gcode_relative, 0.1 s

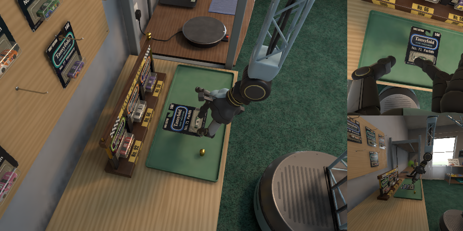R 675 28 903, 48 -3 -88, 6 -100 7, 44, tips 0 -35 176, 30 125 157, 0 32 178, -30 123 158. Base. Camera 682 560 1700, 10 -56 -82, -99 -15 -2

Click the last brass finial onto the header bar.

G91 G1 X-10.0 Y16.8 Z-15.4 A-0.3 B-0.4 C1.3 S43.4
